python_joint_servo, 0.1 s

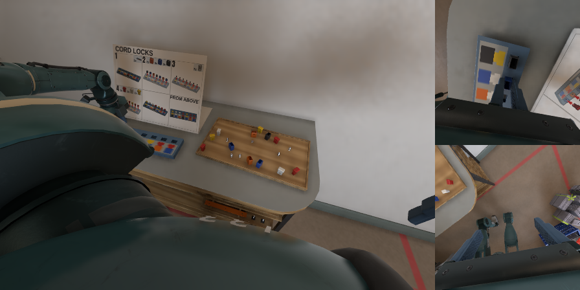R joints 98 50 -76 125 -74 103 -103, 343 -177 1032, 0 0 -100, 0 -100 0, 110. L joints 63 100 -93 75 104 -63 -95, 247 681 806, 0 -1 -100, 91 40 0, 14. Torso joints 355. Base. Head 40 48. Camera 90 49 1282, 52 43 -74, 64 -77 0
right.servo_j([1.716, 0.880, -1.331, 2.181, -1.288, 1.801, -1.796])
right.gripper.move(0.110)
left.servo_j([1.104, 1.745, -1.625, 1.307, 1.809, -1.100, -1.653])
left.gripper.move(0.014)
torso.move(0.355)
base.move(0.000, 0.000, 0.000)
head.move(0.690, 0.837)

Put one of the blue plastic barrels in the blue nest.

right.servo_j([1.716, 0.878, -1.331, 2.180, -1.287, 1.802, -1.795])
left.servo_j([1.102, 1.742, -1.631, 1.305, 1.811, -1.093, -1.654])
left.gripper.move(0.028)
